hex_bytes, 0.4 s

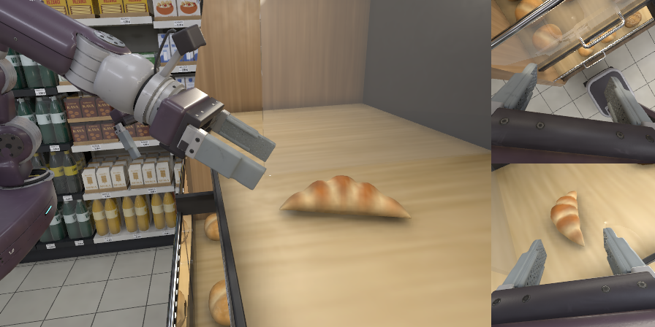R 8 139 382, 83 53 -17, -20 0 -98, 80. L -266 258 851, 40 90 -16, -54 10 -83, 94. Camera 1506, -2 35 94, 100 4 0

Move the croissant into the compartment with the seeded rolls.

6AA87D5798058707F62757FB8037FC800800800000
